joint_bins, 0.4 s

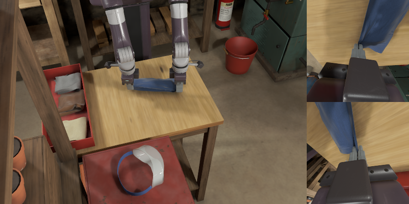R joints -8 80 -9 78 6 41 -70, 506 -110 847, -18 5 -98, 94 -29 -18, 6. L joints -9 85 -9 65 -1 39 -95, 575 105 840, 0 1 -100, -97 26 0, 2. Torso joints 812. Base. Camera 1555 -219 1874, -66 14 -74, 23 97 -3

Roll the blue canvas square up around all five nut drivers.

128 130 128 126 128 127 128 19 128 129 129 128 128 126 128 0 128 128 128 128
